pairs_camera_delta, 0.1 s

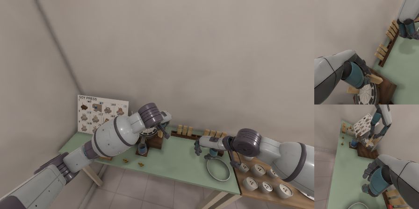R 258 280 634, 0 78 62, -71 -44 55, 20, tips 21 38 153, 34 78 155, 9 78 155. L 20 137 681, -20 62 76, -64 51 -58, 2, tips 21 -48 153, 33 -71 155, 9 -71 154. Base. Head 6 38. Camera 745, 0 -79 -62

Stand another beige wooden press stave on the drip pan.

R: position x=+0 y=+0 z=+0 grip=-1 thumb thumb_x=+0 thumb_y=+0 thumb_z=+0 index index_x=+0 index_y=+0 index_z=+0 middle middle_x=+0 middle_y=+0 middle_z=+0 | L: position x=-25 y=-27 z=+5 rotation rx=-0.1 ry=-14.6 rz=-10.2 grip=-2 thumb thumb_x=+3 thumb_y=-20 thumb_z=-8 index index_x=-2 index_y=+10 index_z=-4 middle middle_x=-1 middle_y=+9 middle_z=-4 | base forward=+0 left=+0 turn_left=+0.0
